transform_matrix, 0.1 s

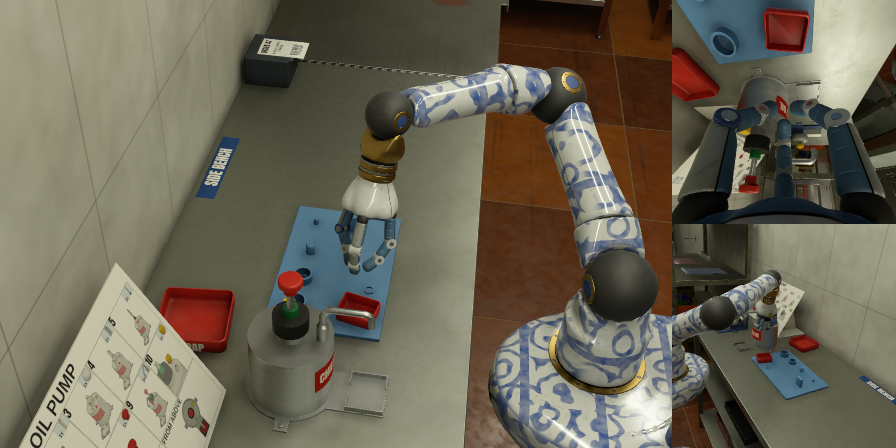R 472 -9 170, 11 34 -93, -78 61 14, 17, tips 0 -17 146, 14 8 147, -14 8 146. Base. Camera 374 1039 1159, 10 -75 -65, -99 -15 2
matrix: -0.616 -0.781 0.106 0.472 -0.714 0.610 0.343 -0.009 -0.332 0.135 -0.933 0.170; gripper: 0.017; thumb: 0.000 -0.017 0.146; index: 0.014 0.008 0.147; middle: -0.014 0.008 0.146
base: 0.000 0.000 0.000

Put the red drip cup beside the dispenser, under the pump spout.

matrix: -0.484 -0.868 0.112 0.454 -0.785 0.487 0.383 -0.022 -0.387 0.098 -0.917 0.145; gripper: 0.018; thumb: 0.000 -0.017 0.147; index: 0.015 0.008 0.147; middle: -0.015 0.009 0.147
